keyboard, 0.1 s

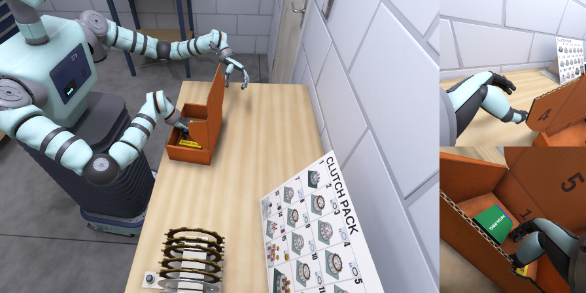R -122 730 649, 0 100 0, 98 -1 -18, 39, tips 11 14 104, 18 66 105, 3 66 105. L 52 596 803, -14 62 -78, -98 1 18, 49, tips 13 -9 104, 18 -70 105, 4 -70 105. Base. Camera 745, -1 77 64, 100 1 0

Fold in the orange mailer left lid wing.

R> d1
